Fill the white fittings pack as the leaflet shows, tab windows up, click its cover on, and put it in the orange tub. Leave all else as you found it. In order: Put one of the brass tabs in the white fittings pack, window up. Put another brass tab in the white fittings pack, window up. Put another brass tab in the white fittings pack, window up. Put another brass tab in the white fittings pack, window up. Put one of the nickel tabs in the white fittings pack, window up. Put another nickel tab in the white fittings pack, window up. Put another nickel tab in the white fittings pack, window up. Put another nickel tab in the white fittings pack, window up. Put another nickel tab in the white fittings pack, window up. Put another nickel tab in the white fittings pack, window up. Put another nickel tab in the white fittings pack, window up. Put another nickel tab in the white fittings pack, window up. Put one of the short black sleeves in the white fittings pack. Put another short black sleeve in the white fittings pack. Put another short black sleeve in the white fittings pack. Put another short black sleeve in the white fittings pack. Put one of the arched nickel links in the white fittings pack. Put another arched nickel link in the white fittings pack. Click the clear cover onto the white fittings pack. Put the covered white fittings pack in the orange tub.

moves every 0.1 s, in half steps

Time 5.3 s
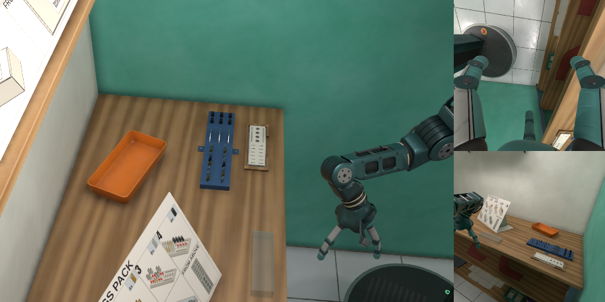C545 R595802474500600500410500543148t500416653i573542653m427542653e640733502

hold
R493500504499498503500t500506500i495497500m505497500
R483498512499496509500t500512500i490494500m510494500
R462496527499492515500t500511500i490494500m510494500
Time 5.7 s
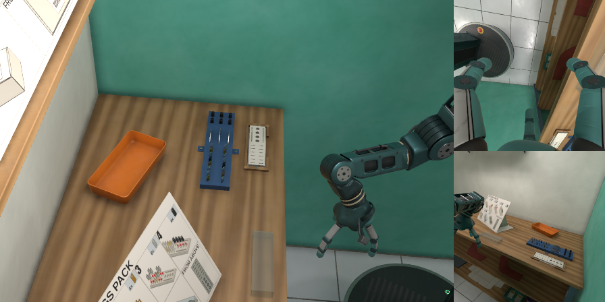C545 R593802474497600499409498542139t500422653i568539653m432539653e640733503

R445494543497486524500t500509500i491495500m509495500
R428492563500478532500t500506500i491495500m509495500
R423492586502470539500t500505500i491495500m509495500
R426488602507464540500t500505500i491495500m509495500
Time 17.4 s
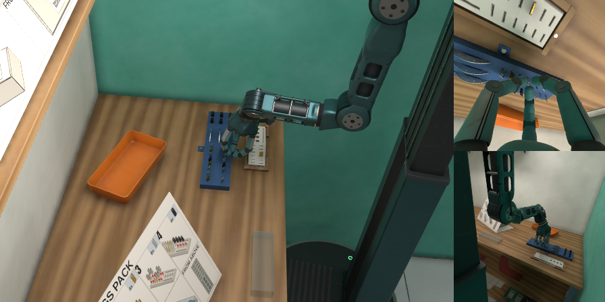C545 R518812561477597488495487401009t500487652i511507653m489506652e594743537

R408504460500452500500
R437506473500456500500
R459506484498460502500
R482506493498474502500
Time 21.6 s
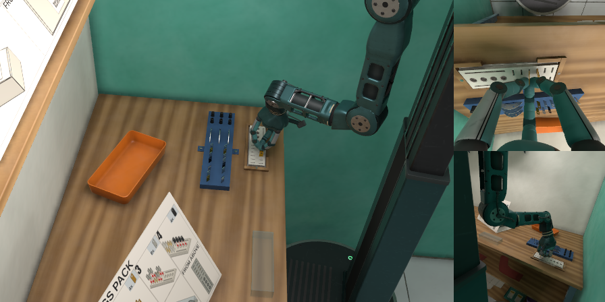C545 R543817576474596491448478418000t500492653i507504653m495503651e605743533

R500508498i494494496
R500510498i494494496
R500510498i494494496
Ri494494496
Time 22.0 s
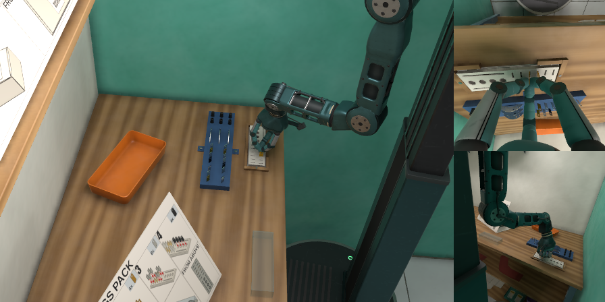C545 R543818576474596492447479418000t500492653i506504653m495503651e605743533

Ri494494496m501499499
R500500500i494494496m501499499
Rt500506497i494494496
Rt500505498i495495497
Rt500502499i498498499m501500500
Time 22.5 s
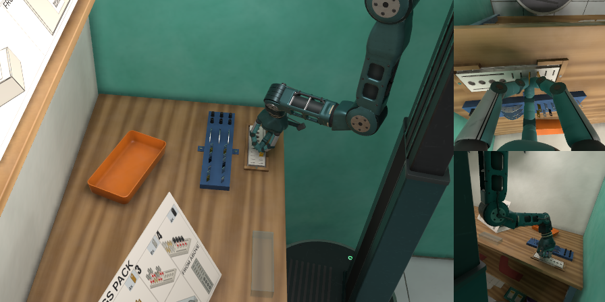C545 R543819576474596492448479418000t500492653i507504653m495503651e604743533

R500500502t500499500i501500500m499500500
Rt500499500i501501500m499501500
Rt500498500i502501500m498501500
Rt500498500i502501500m497502500
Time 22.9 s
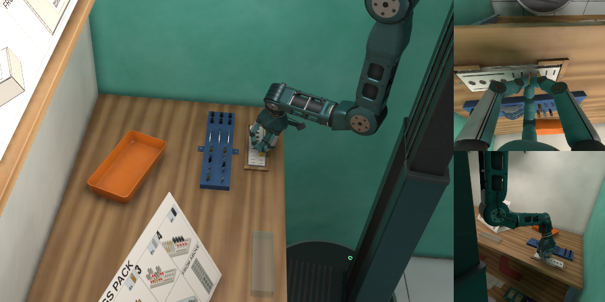C545 R543819576474596492448478418001t500490653i508505653m493504652e604743533

Rt500496500i504502500m496502500
Ri504502500
R500498500t500499500m499501500
R500488500i503502500
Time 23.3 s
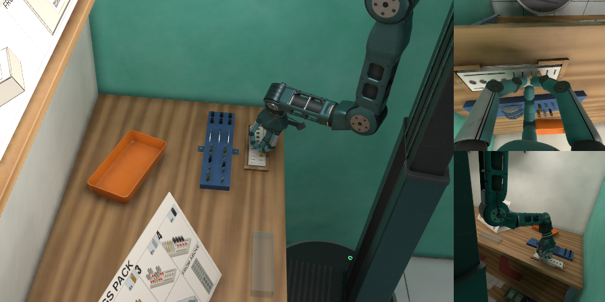C545 R543818576474596492448479418008t500487653i511506652m490506651e604743533

R498476498500498500500
R488470497502480500500
R472472493504458502500i499500500m499501501
R437480485506440502500
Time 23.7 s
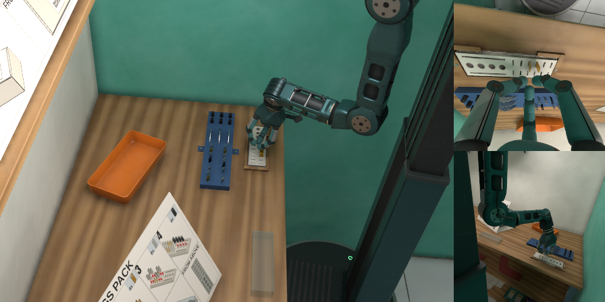C545 R540813575475596489464480409009t500487653i512507652m490506652e605743533

R405488479508434504500
R391496473508432504500m499501500
R395502473506434504500
R421508480506438504500
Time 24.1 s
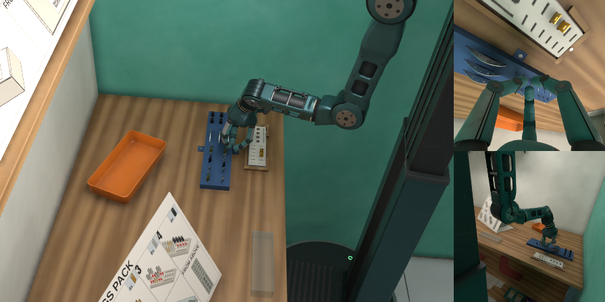C545 R519812570480597483511485402009t500487653i511507652m489506652e594743538

R451510488506446504500
R480506495504466504500
hold
R500500500
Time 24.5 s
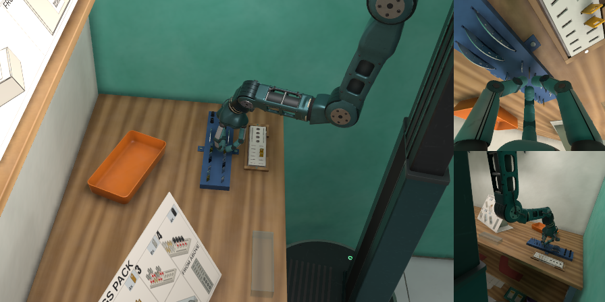C545 R514813569483597482531488406009t500487653i511507652m489506652e590743540

R500500500500500500500
hold
hold
R500508500498500500500
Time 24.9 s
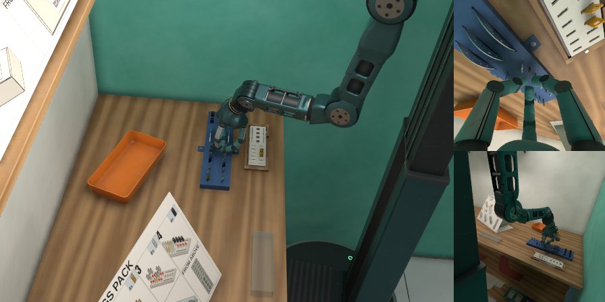C545 R514813568483597482531488406009t500487653i511507652m489506652e590743540

R500516500
R500516500
R498512500t500504499i498499500m502499500
R500508500t500506499i496498500m504498500
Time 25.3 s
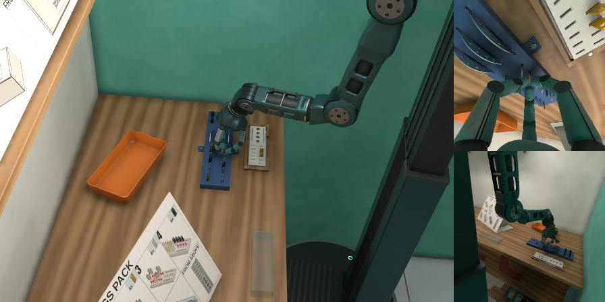C545 R514816569483597481531487406008t500488653i511506652m489506652e590743540

R500506500i496498500
Rt500504500i496497500m504498500
Rt500499500i500500499m504498500
Ri500500499m504497500
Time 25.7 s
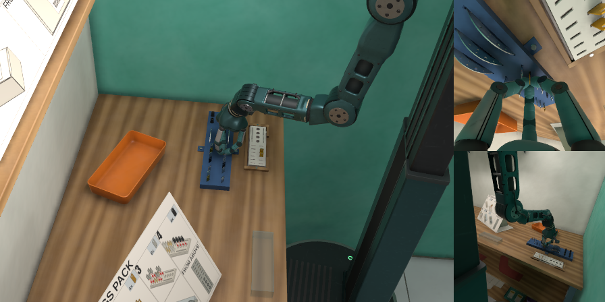C545 R514817569483597481531487406002t500491653i509505653m493504653e589743540

R500498500t500504498i495497497m504498497
R500490500t500508497i490494496m507496495
R500480500500502500500t500508496i490494495m507496494
R502466500500508500500m507496495
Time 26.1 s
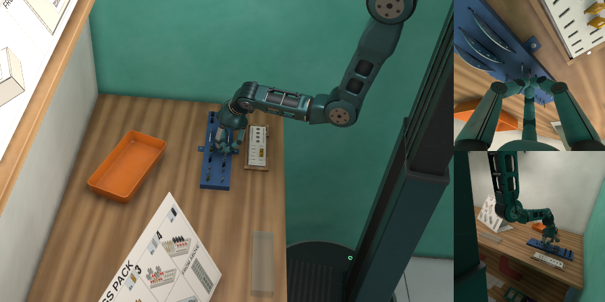C545 R514814569483597481530487406000t500492652i507504652m494504652e590743540

R506456500500518500500
R526462501500538500500t500507497
R552476505500558500500
R578490506500568500500
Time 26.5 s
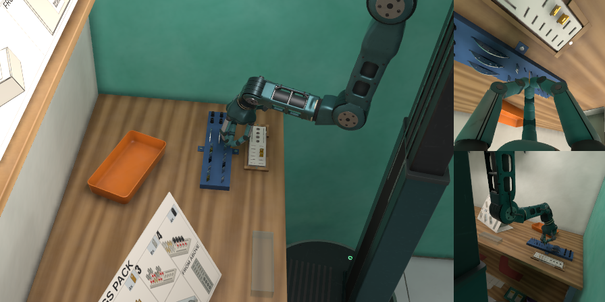C545 R519808569478597486506487401000t500492652i507504652m494504652e595743538

R588498508500570500500
R580508508500572498500
R562516507500568498500
R534530504500548498500
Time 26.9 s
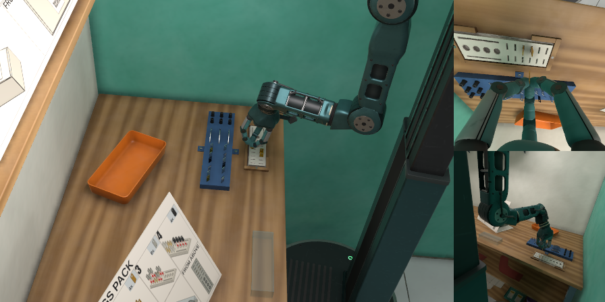C545 R536809571474597500454487412000t500492652i507504652m494504652e605743534

R514540501500526498500
R500536500
R498524500500502500500
R500512500
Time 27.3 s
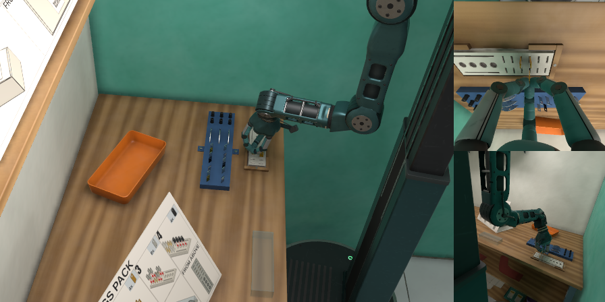C545 R537816571474597501448487416000t500492652i507504652m494504652e604743535

hold
hold
hold
R498502500
R498506498
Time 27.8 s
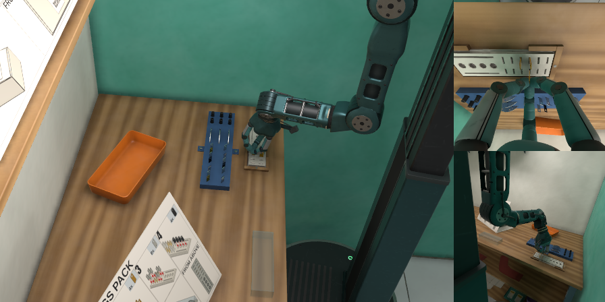C545 R537816571474597501448487416000t500492652i507504652m494504652e604744535

R498508498
R500508500
R500508502500502500500
R500510500
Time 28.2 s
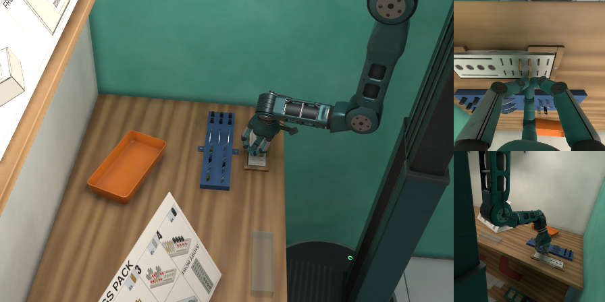C545 R537818571474597501448487416000t500492652i507504652m494504652e603744535

hold
hold
R500500500
hold
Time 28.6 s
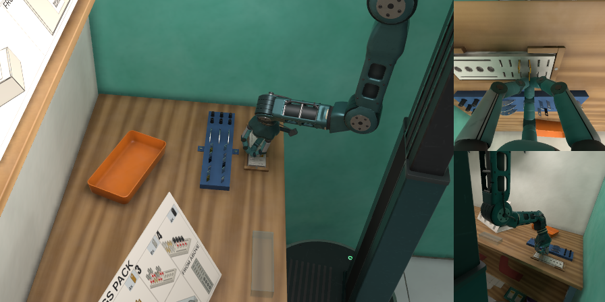C545 R537819571474597501447487416000t500492653i507504652m494504652e603744535

Rt500506497i493495496m506496497
Rt500503499i497498499m503498499
R500498500t500499500i501500500m499500500
Rt500499500
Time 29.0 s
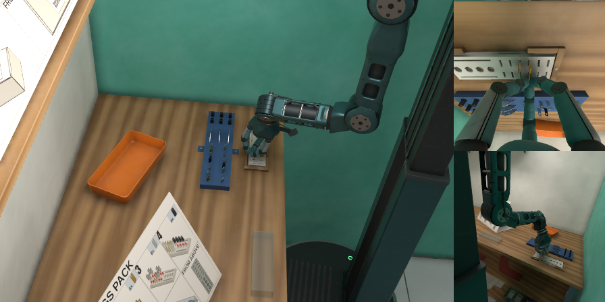C545 R537819571474597501447487416000t500492653i508505653m493504652e603744535

Rt500498499i501501499m498501499
Rt500498499i502501499m498501499
Rt500496500i503502500m497502500
Rm498501500
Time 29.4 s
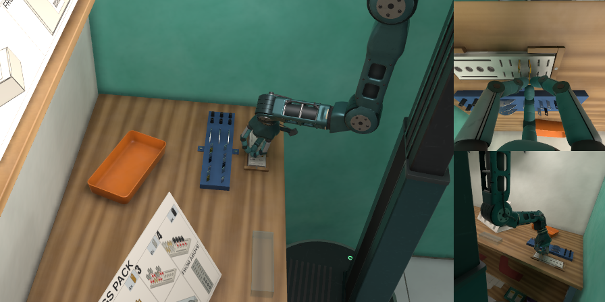C545 R537819571474597501447487416005t500489652i510506652m491505651e603744535

R500498500
R500492500m499500501
R500482500500498500500
R496474500500488500500
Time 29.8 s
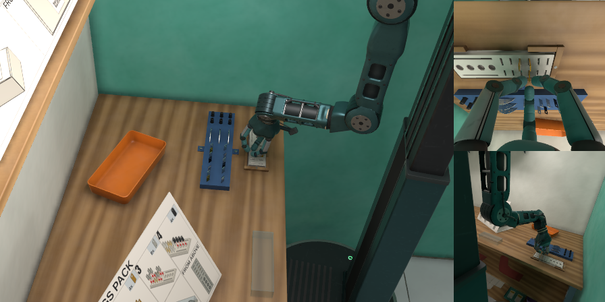C545 R537817571474597501448487416009t500487653i511507653m489506652e603744535

R488470501500476500500
R462476500500460500500
R432486497500448500500
R400492495500442500500
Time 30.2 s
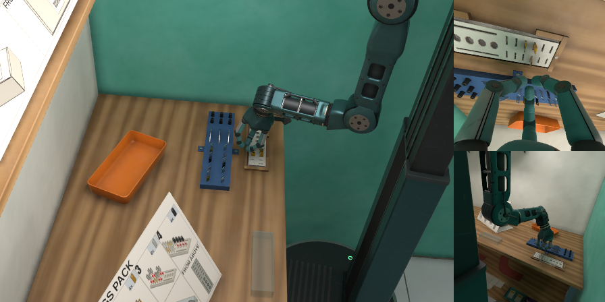C545 R530812571475597495471487405009t500487653i511507653m489506653e600744536

R386498494500440500500
R392502493500444500500
R412504494500448500500
R438506497500454502500
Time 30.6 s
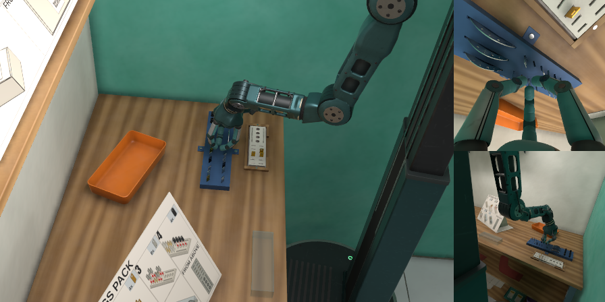C545 R508812569480597485510487401009t500487653i511507653m489506653e584742541

R462506500500458502500
R484506499500470502500
R494502500
hold
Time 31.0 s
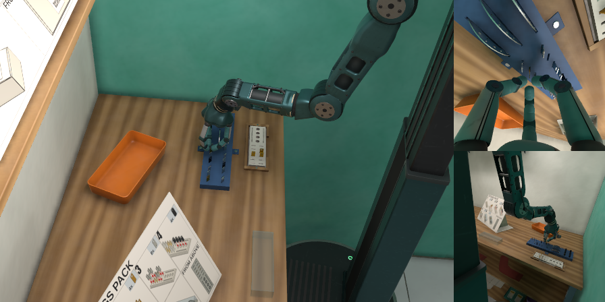C545 R503813569483597481531487406009t500487653i511507653m489506653e580741543

hold
R500508500
R500516500
R500516500
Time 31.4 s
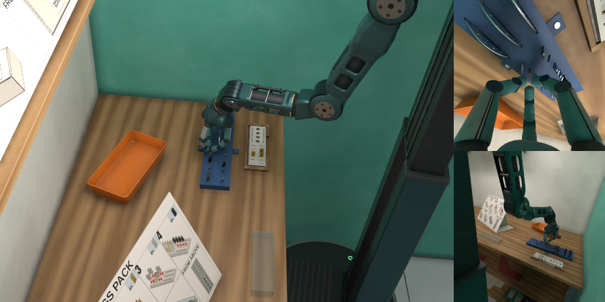C545 R503815569483597481531487406009t500487653i511507653m489506653e579741543

R500512500t500503500i497499500m503498500
R500508502t500506500i496497500m505497500
Ri495497500
R500502500t500506500i495497500m505497500
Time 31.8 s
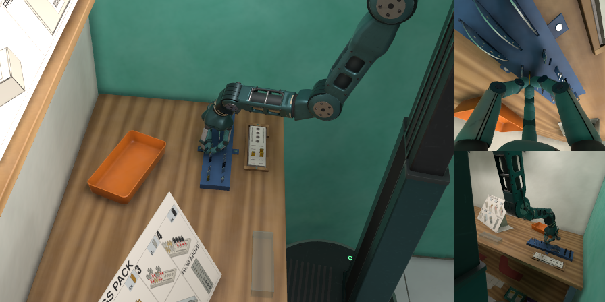C545 R503817569483597481531487406002t500491653i509505653m492504653e579741543

Rt500502499i498499499m502499499
Rt500505497i495497496m506497496
R500498500t500507495i491495493m509495493
R500492500i491495494m509495494
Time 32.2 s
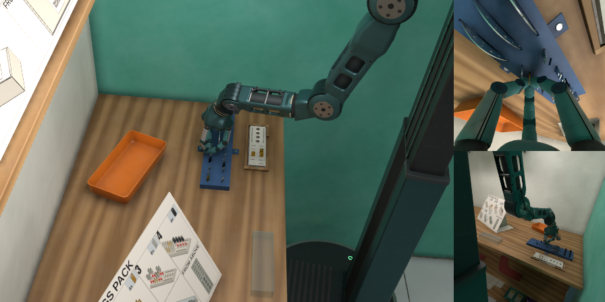C545 R503817569483597481531488406000t500492652i507504652m495503652e579741543

R500484500m507496496
R502470500t500506497i493496496m504498498
R504458500498506500500t500505498i494497497m503498499
R522462505496526498500
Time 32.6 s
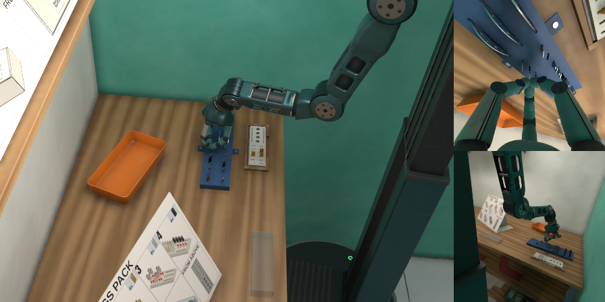C545 R503811569482597481530487405000t500493652i507504652m496503651e581741542

R545474510494548496500
R579486514492560496500i493496496
R603492519492562496500t500506497i493495496m505497497
R617500522494560496500t500507496i492494495m506497496
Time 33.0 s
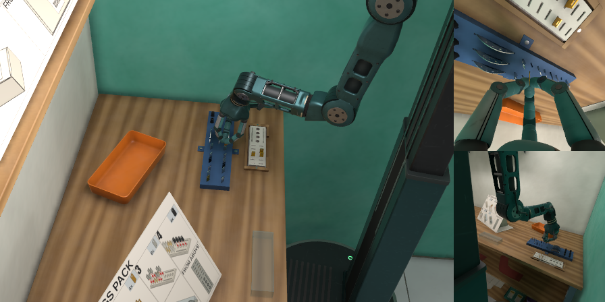C545 R514807571478596484498483402000t500493652i507504652m495503652e591743540

R615506522494560496500
R589514518494560496500i492494496
R559522511494556496500i492494495m505497497
R526532505496536496500
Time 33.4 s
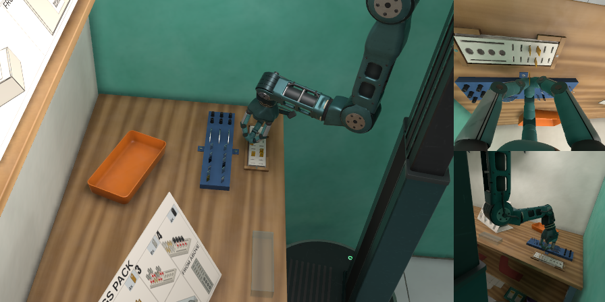C545 R536810576473596490453478414000t500493652i507504652m496502651e601744535

R508538502t500505498i495496497m503499499
R500530500i495496497
R500520500i495495497
Ri495495497
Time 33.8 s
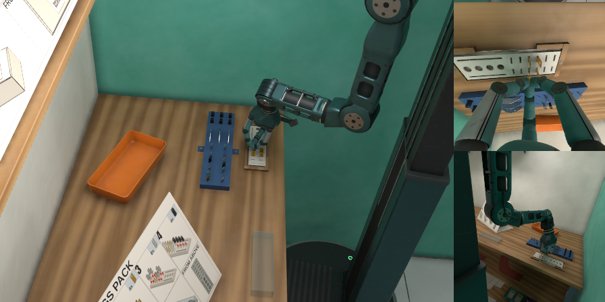C545 R537816576474596491448478418000t500493652i507504652m495503652e600744536

Ri495495497
Ri495495497
Ri494495496
Ri494495496
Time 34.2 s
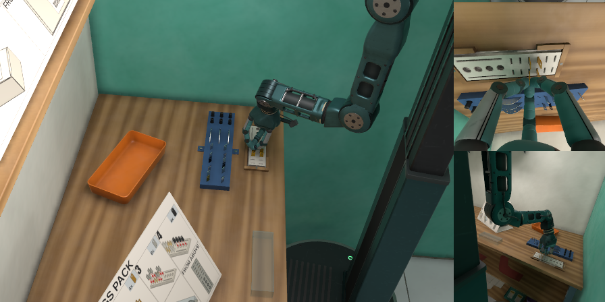C545 R537816576474596491448478418000t500493652i507504652m495503652e600744536

R500502500i494495496
R498506500i495495496
R498508500i495495497
R500508500i495495497
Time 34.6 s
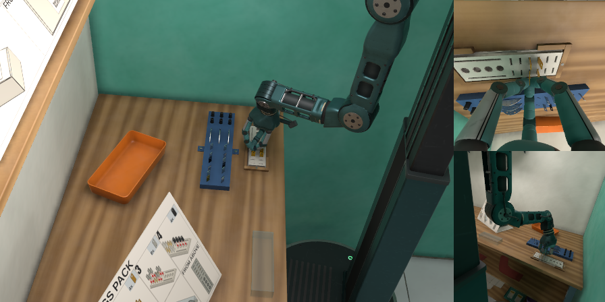C545 R537817576474596491448478418000t500493652i507504652m495503652e600744536

R502508500i495495497
R500508500i494494496m503499498
R500506500i494494496
Ri494494496
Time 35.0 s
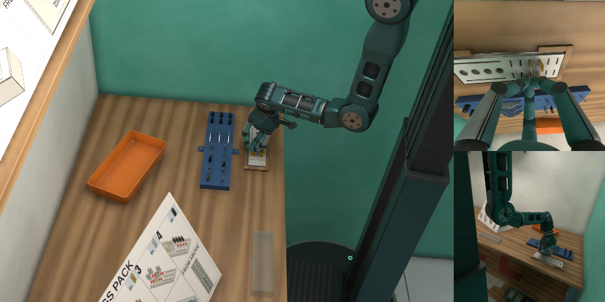C545 R537819576474596491448478418000t500493652i507504652m495503652e599744536

Rt501505497i494494496
Ri494494496
Rt500504498i495495497m502499499
Rt500502499i498498499m501500499
R500498500t500499500i501500500m499500500
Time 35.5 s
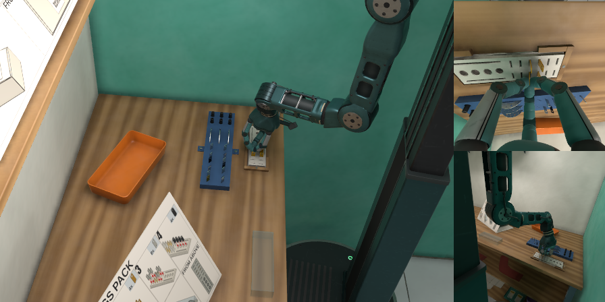C545 R537819576474596491448478418000t500492652i508504652m495503652e599744536

Rt500499500i501501500m499501500
Rt500498500i502501500m498501500
Rt500498500i502501500m498501500
Rt500496500i504502500m496502500
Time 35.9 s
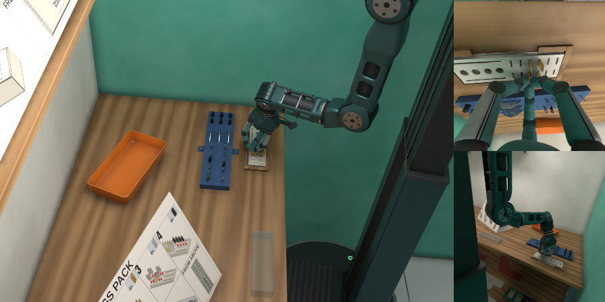C545 R537818576474596491448478418002t500490653i509505652m493504652e599744536

Ri504502500
Rt500499500m498501500
R500490500i504502501
R498478498500498500500i504502501
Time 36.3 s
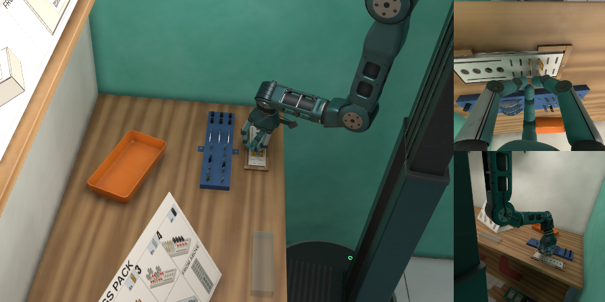C545 R537817576474596491448478417008t500488653i512507652m491505652e600744536

R491472488502484502500i502501501m499500500
R483472473504466502500t500499500i499499501m499501501
R463478444506452502500i498499500m498501501
R442486413506444502500
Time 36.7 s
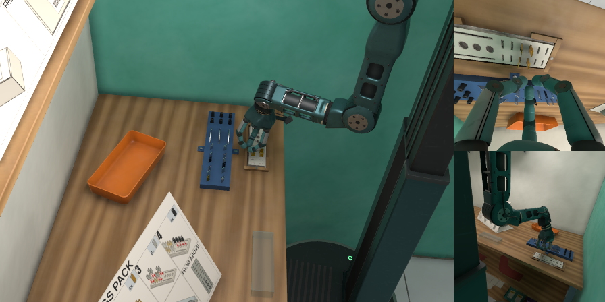C545 R532812568476596488470481406009t500487653i512507653m490506652e602744535

R429494391506444504500
R424500386504446504500
R431504395504450504500
R442506411504452502500
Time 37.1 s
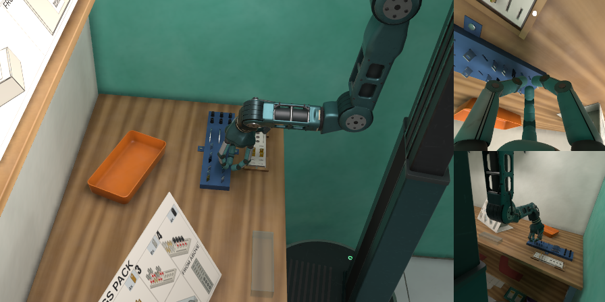C545 R518812546480597484507485401009t500487653i512507652m489506652e597744536

R457506436502454502500
R472508461502458504500
R487506483502474504500
R496502494500490502500
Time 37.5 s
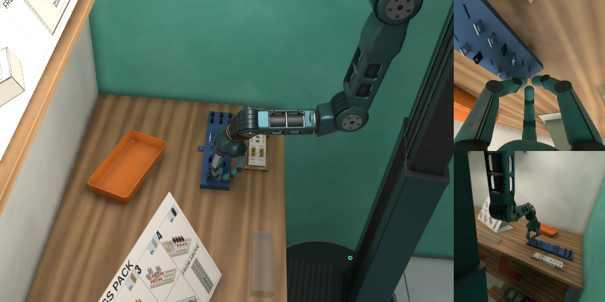C545 R513813538483597482531488406009t500487653i512507652m489506652e593743536

hold
hold
R500508500500500500500
R502516502
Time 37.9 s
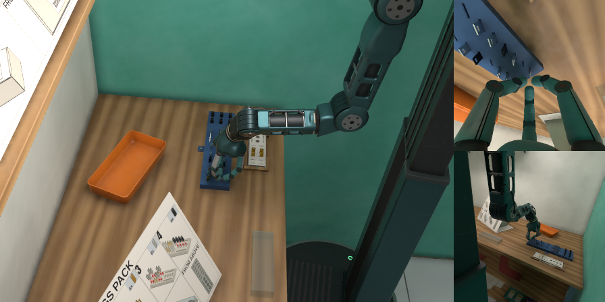C545 R513814539483597481531487406009t500487653i512507652m489506652e593743536

R502518502
R500514500t500503500i498499500m502499500
R500508500t500505500i496498500m504498500
R500504500t500505500i496498500m504497500
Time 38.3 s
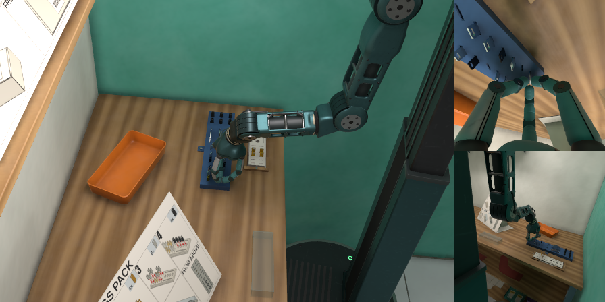C545 R513817539483597481531487406004t500490653i510506653m491505653e592743536

Rt500505500i495497500m505497500
Rt500505500i495497500m505497500
Rt500503498i496498498m503498498
R500500500t500506496i493496495m507496495
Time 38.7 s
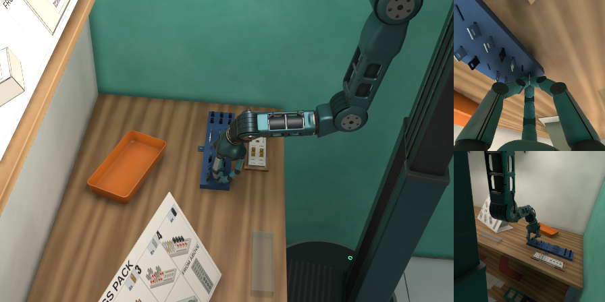C545 R513817539483597481531487406000t500492653i508505653m493504653e592743536

R500494500t500507495i492495493m508495493
R498482500t500508496i491495495m509495495
R500466500500502500500t500506497i492495496m505497498
R504458502500508500500t500505498i494496497m503498499
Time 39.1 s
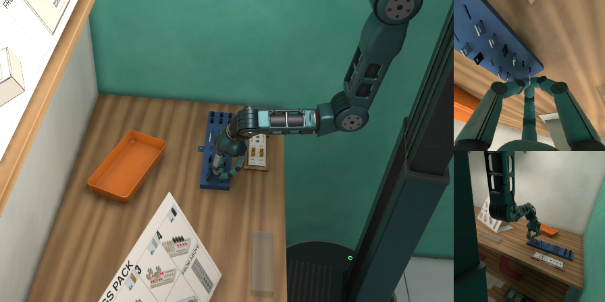C545 R513812539482597481530487405000t500493652i507504653m495503652e593743536

R523464517502528502500i493496496
R546476538506548502500
R571486563508558502500t500506497i493495496
R588492578506558502500t500507497i492495495m505497497
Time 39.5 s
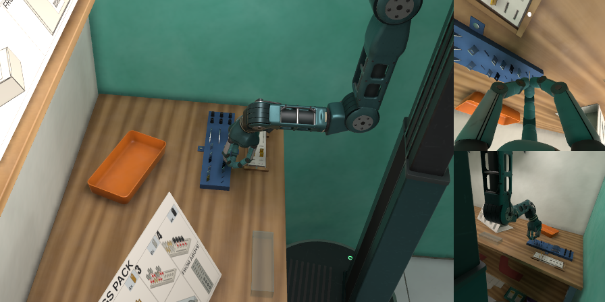C545 R521808546477597490503491400000t500493653i507504653m495503652e600744536

R598500585506558502500i491494495
R594506583506558502500t500507496i491494494m506497496
R577512568508560502500i491494494
R554520547508558502500i491494495
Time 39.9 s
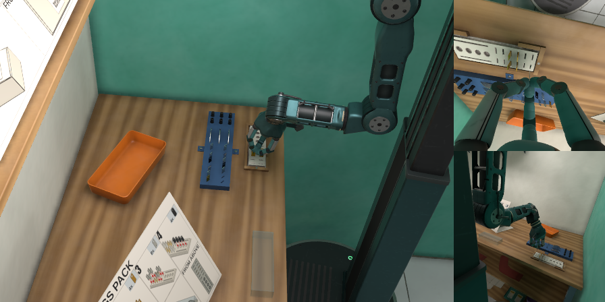C545 R540808563474596504462494408000t500493652i507504652m496503652e612743534

R527530525506538500500i491494495m505497497
R508538508t500505498i494495497m502499499
R500534502502502500500i494495496
R500522500i494495496
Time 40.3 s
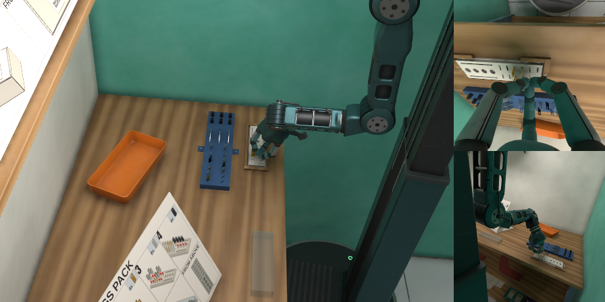C545 R543816566475596512447496415000t500493653i507504653m495503652e612743534

R500510500i494494496
Ri494494496
Rt500506497i494494496
Ri494494496
Ri494494496
R500502500i493494496
